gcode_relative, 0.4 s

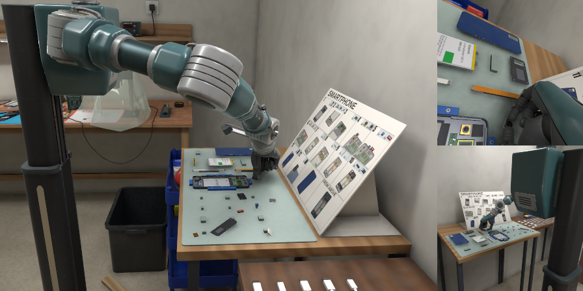R 520 -9 854, -5 3 -100, 42 91 1, 2, tips 18 33 106, 19 58 108, 6 43 70, -10 40 62, -21 39 56. Base. Camera 308 -979 1306, 9 94 -33, 100 -8 2

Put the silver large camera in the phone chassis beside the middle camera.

G91 G1 X-40.9 Y-8.0 Z8.0 A0.0 B-0.5 C21.7 S0.0
M100 (middle) 0.0 0.0 -2.7
M100 (ring) 0.1 -0.1 -1.4
M100 (little) -0.2 1.1 -1.8
